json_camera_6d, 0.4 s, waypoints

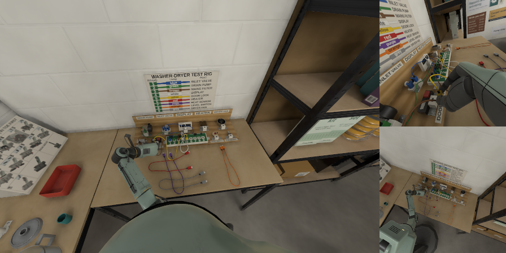R -251 124 893, -7 -5 100, 100 4 7, 1, tips 19 42 148, 21 71 149, 9 54 76, -13 52 68. Base. Head -17 46. Camera 1627, 0 -70 -72
{"arm": {"position": [-0.251, 0.124, 0.893], "rotation": [0.044, -0.998, -0.048, 0.997, 0.041, 0.069], "gripper": 0.001, "thumb": [0.019, 0.042, 0.148], "index": [0.021, 0.071, 0.149], "middle": [0.009, 0.054, 0.076], "ring": [-0.013, 0.052, 0.068]}, "base": [0.000, 0.000, 0.000], "head": [-0.296, 0.800]}

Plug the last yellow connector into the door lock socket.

{"arm": {"position": [-0.254, 0.109, 0.910], "rotation": [0.020, -0.997, -0.070, 0.999, 0.016, 0.051], "gripper": 0.000, "thumb": [0.023, 0.065, 0.140], "index": [0.025, 0.048, 0.140], "middle": [0.008, 0.054, 0.076], "ring": [-0.013, 0.052, 0.068]}, "base": [0.000, 0.000, 0.000], "head": [-0.296, 0.801]}
